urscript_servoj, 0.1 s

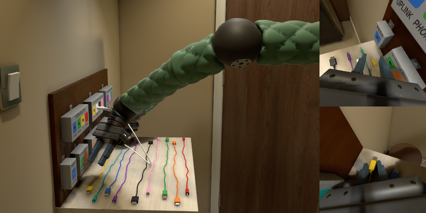R joints 87 29 -120 68 -128 72 -64, 1015 -370 816, 38 -59 -71, -84 -54 0, 25. L joints 94 20 -122 73 60 -81 121, 1004 200 906, 39 59 -71, 83 -55 0, 37. Torso joints 716. Base. Camera 759 1258 1300, 4 -98 -20, -100 -4 0
servoj([1.5172, 0.5108, -2.0969, 1.1952, -2.2411, 1.2526, -1.1174]) # right
rq_move(198) # right
servoj([1.6461, 0.3409, -2.1220, 1.2787, 1.0435, -1.4147, 2.1035]) # left
rq_move(170) # left
set_torso([0.716])
set_base([0.000, 0.000, 0.0000])

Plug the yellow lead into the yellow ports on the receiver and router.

servoj([1.5157, 0.5097, -2.0963, 1.1925, -2.2416, 1.2488, -1.1176]) # right
rq_move(254) # right
servoj([1.6452, 0.3403, -2.1219, 1.2770, 1.0435, -1.4141, 2.1027]) # left
set_base([0.000, 0.000, 0.0004])
